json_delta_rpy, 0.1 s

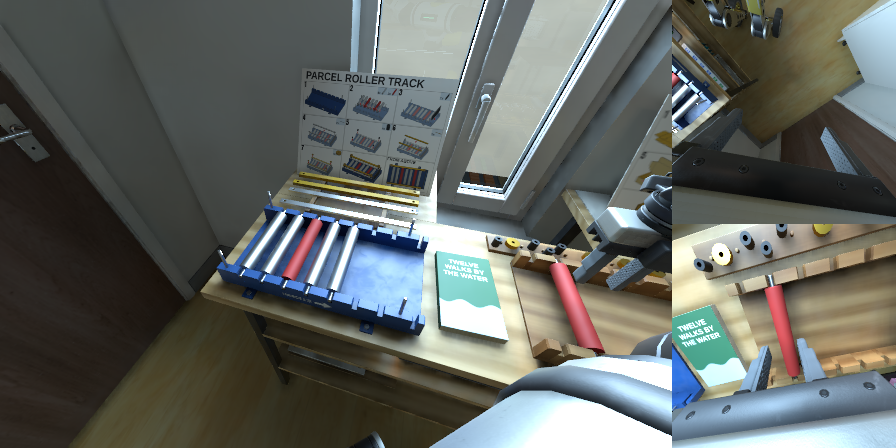R 163 -517 107, 0 0 -100, -64 -76 0, 37. L 360 329 340, 0 0 -100, 0 100 0, 110. Base. Head -23 44. Camera 116 -32 449, 67 -28 -69, -39 -92 0

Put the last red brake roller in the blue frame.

{"right": {"position": {"x": -0.9, "y": 0.4, "z": -6.0}}}
